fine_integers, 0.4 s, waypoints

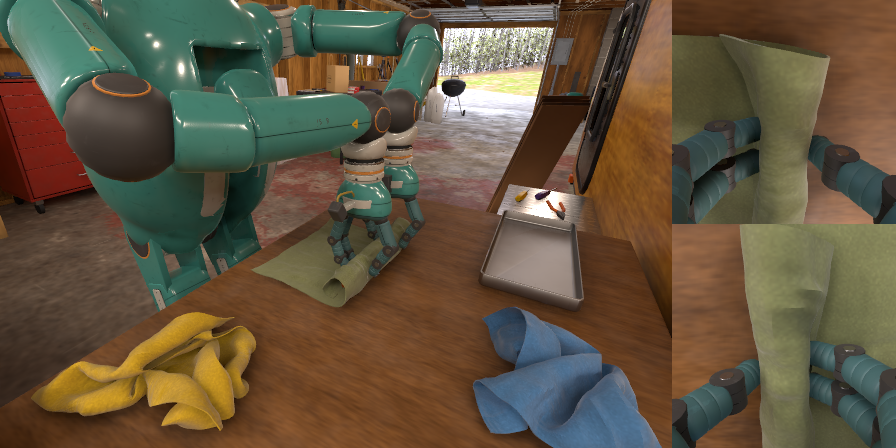R 426 -43 832, 5 0 -100, -100 0 -5, 23, tips 0 -21 145, 12 20 146, -12 19 146. L 427 76 831, 7 0 -100, 100 1 7, 24, tips 0 22 145, 12 -19 146, -12 -19 146. Base. Camera 655 -511 1138, -47 78 -41, 85 53 3
42610,-4346,83226,-21998,21889,-610,2341,0,-2110,14537,1151,1999,14635,-1151,1884,14617,42707,7646,83133,21761,21933,753,2389,0,2171,14526,1152,-1917,14637,-1151,-1938,14585,0,0,0

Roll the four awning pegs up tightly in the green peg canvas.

42192,-4420,82552,-22014,21826,-654,862,0,-951,14165,1152,1100,14386,-1151,1064,14375,42356,7632,82566,21741,21941,778,920,0,1100,14178,1152,-1197,14447,-1152,-1189,14445,0,0,0
